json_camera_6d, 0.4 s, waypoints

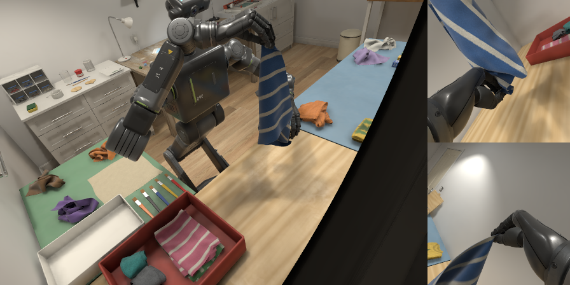R 143 -263 643, 85 42 33, 53 -63 -57, 0, tips 15 42 126, 26 49 125, 4 49 126, -12 47 122, -27 49 109. L 269 -22 941, 9 97 21, 18 -23 96, 0, tips 16 -45 122, 21 -59 126, 4 -57 125, -12 -54 122, -27 -56 109. Base. Camera 1619, -17 -75 -64
{"right": {"position": [0.143, -0.263, 0.643], "rotation": [0.033, -0.652, 0.757, 0.532, -0.630, -0.566], "gripper": 0.000, "thumb": [0.015, 0.042, 0.126], "index": [0.026, 0.049, 0.125], "middle": [0.004, 0.049, 0.126], "ring": [-0.012, 0.047, 0.122], "little": [-0.027, 0.049, 0.109]}, "left": {"position": [0.269, -0.022, 0.941], "rotation": [-0.979, 0.046, 0.198, 0.182, -0.226, 0.957], "gripper": 0.000, "thumb": [0.016, -0.045, 0.122], "index": [0.021, -0.059, 0.126], "middle": [0.004, -0.057, 0.125], "ring": [-0.012, -0.054, 0.122], "little": [-0.027, -0.056, 0.109]}, "base": [0.000, 0.000, 0.000]}

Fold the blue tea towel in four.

{"right": {"position": [0.143, -0.263, 0.642], "rotation": [0.033, -0.653, 0.757, 0.533, -0.629, -0.566], "gripper": 0.000, "thumb": [0.018, 0.068, 0.116], "index": [0.020, 0.036, 0.120], "middle": [0.005, 0.041, 0.123], "ring": [-0.012, 0.047, 0.122], "little": [-0.027, 0.049, 0.109]}, "left": {"position": [0.269, -0.022, 0.941], "rotation": [-0.979, 0.046, 0.198, 0.182, -0.227, 0.957], "gripper": 0.017, "thumb": [0.015, -0.029, 0.125], "index": [0.021, -0.062, 0.126], "middle": [0.004, -0.062, 0.125], "ring": [-0.012, -0.062, 0.122], "little": [-0.027, -0.065, 0.109]}, "base": [0.000, 0.000, 0.000]}
